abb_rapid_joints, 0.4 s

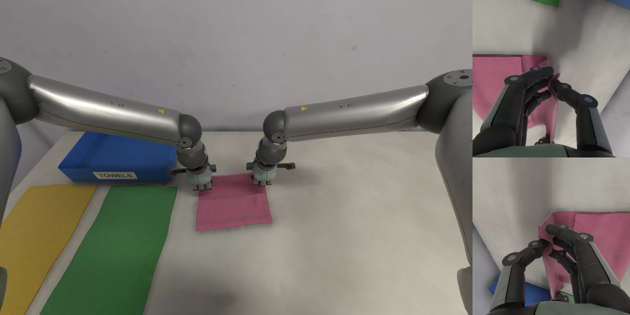R joints 99 23 -116 105 -62 -16 -14, 559 -87 83, 32 3 -95, -95 -6 -32, 3, tips 0 -12 144, 23 0 144, 0 9 146, -23 -2 145. L joints 104 24 -122 110 -60 -15 -4, 545 118 82, 32 2 -95, 95 6 32, 1, tips 0 7 143, 23 -5 144, 0 -12 147, -23 -5 145. Torso joints 740. Base. Head 0 48. Camera 135 0 664, 67 0 -75, 0 -100 0
T_ROB_R: MoveAbsJ [99.1,23.3,-115.7,105.2,-62.0,-15.8,-13.6], vmax, fine, tool0;
T_ROB_R: g_MoveTo 3.5;
T_ROB_R: Set_thumb [0.0,-12.0,144.0];
T_ROB_R: Set_index [23.0,0.2,144.4];
T_ROB_R: Set_middle [0.0,9.1,146.3];
T_ROB_R: Set_ring [-23.0,-2.4,144.8];
T_ROB_L: MoveAbsJ [104.0,23.9,-122.4,109.7,-59.8,-15.1,-3.7], vmax, fine, tool0;
T_ROB_L: g_MoveTo 1.5;
T_ROB_L: Set_thumb [0.0,6.9,142.6];
T_ROB_L: Set_index [23.0,-5.2,144.4];
T_ROB_L: Set_middle [0.0,-12.3,146.7];
T_ROB_L: Set_ring [-23.0,-5.3,144.8];
Set_torso [739.6];
Set_base [0.0,0.0,0.0];
Set_head [-0.1,48.0];

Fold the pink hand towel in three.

T_ROB_R: MoveAbsJ [98.9,24.3,-116.4,114.2,-63.6,-24.3,-6.2], vmax, fine, tool0;
T_ROB_R: g_MoveTo 0.0;
T_ROB_R: Set_thumb [0.0,-1.1,139.1];
T_ROB_R: Set_index [23.0,-2.5,143.1];
T_ROB_R: Set_middle [0.0,1.4,143.6];
T_ROB_R: Set_ring [-23.0,-5.6,143.1];
T_ROB_L: MoveAbsJ [103.9,23.5,-122.8,118.3,-62.3,-23.5,4.7], vmax, fine, tool0;
T_ROB_L: g_MoveTo 0.0;
T_ROB_L: Set_thumb [0.0,-1.1,139.6];
T_ROB_L: Set_index [23.0,-4.1,143.9];
T_ROB_L: Set_middle [0.0,-3.3,143.8];
T_ROB_L: Set_ring [-23.0,-3.3,143.7];
Set_base [0.1,0.0,0.0];
